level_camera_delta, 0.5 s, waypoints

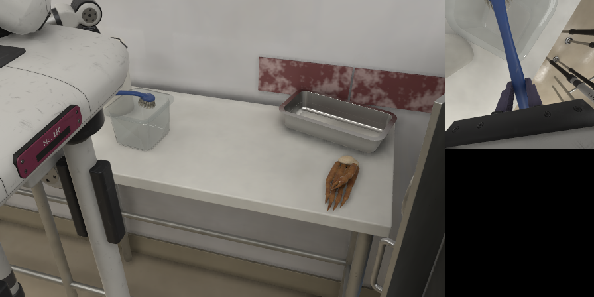R -373 604 1130, -12 99 -4, 32 0 -95, 24. Camera 788, -1 58 82, 100 2 0

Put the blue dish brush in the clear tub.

R530528510489499529477
